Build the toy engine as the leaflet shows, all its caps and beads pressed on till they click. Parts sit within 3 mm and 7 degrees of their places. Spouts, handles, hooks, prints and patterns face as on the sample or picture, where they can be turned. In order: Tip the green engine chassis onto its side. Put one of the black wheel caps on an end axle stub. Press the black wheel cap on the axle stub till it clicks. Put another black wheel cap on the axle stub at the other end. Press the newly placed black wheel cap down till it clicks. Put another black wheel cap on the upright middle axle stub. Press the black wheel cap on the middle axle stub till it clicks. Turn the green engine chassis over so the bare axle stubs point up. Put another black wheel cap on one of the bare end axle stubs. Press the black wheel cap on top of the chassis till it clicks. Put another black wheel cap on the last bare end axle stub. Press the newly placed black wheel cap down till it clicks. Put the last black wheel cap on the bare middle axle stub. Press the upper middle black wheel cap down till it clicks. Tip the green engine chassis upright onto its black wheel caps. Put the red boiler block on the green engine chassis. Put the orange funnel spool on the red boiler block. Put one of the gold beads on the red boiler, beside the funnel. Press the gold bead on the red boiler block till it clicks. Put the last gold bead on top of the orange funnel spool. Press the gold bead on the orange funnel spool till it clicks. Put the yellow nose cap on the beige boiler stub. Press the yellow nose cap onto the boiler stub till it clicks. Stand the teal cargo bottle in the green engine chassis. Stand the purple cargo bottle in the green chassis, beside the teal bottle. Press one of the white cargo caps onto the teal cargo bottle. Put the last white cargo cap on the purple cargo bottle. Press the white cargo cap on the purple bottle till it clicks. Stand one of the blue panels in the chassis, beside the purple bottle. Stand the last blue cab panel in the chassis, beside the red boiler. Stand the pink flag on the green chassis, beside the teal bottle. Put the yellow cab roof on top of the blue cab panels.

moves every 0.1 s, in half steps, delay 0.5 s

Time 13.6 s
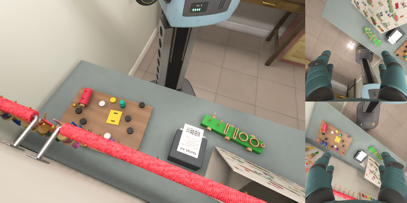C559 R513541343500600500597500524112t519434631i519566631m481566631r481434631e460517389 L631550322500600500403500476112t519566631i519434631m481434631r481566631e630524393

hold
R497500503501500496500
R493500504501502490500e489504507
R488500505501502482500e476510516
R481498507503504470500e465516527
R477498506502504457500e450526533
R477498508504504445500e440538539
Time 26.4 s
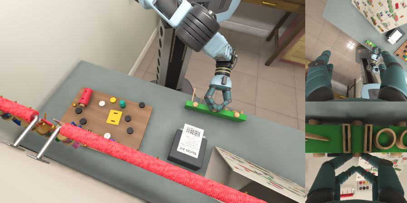C559 R569648333480540410598500478016t518486630i519518631m481506627r481494627e534574352 L631550322500600500403500476112t519566631i519434631m481434631r481566631e630524393

R497500503t500508497i500486495m500496498r500504498
Rt500503499i500495498m500498499r500502499
R497498503t500499500i500501500m500501500r500499500
Rt500497500i500503500m500503500r500497500
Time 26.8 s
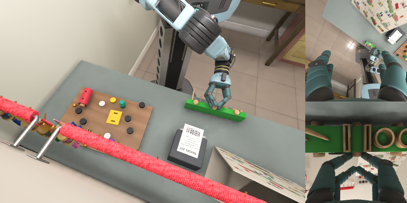C559 R570648335480536409598500478016t518486630i519518631m481506627r481494627e535576353 L631550322500600500403500476112t519566631i519434631m481434631r481566631e630524393

R499496503t500495500i500505500m500505500r500495500
R497494503t500492500i500506500m500511502r500489502
R486480501t500495501i500504500m500512503r500488503
R469464497503500501500t500494501m500513503r500487503
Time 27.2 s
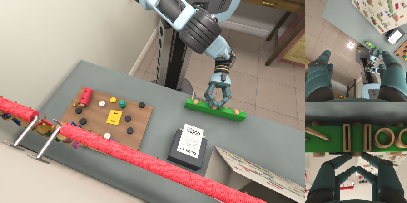C559 R570648335480536409598500478018t518485631i519519631m481507627r481493627e535576353 L631550322500600500403500476112t519566631i519434631m481434631r481566631e630524393

R442454491523494504500i500501500m500510502r500490502
R419454487548486507500t500497500
R394452482566480510500e332386446
R379452481573476512500
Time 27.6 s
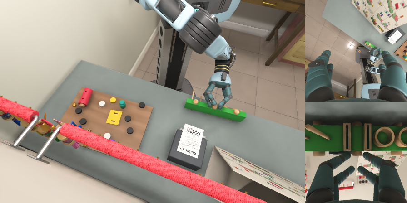C559 R569647335479536409598500478030t518478631i519525631m481515629r481485629e535575353 L631550322500600500403500476112t519566631i519434631m481434631r481566631e630524393

R370456482576476513500
R371466484575474511500
R370486487569474505500e259472537
R369506490562474499500e259526559
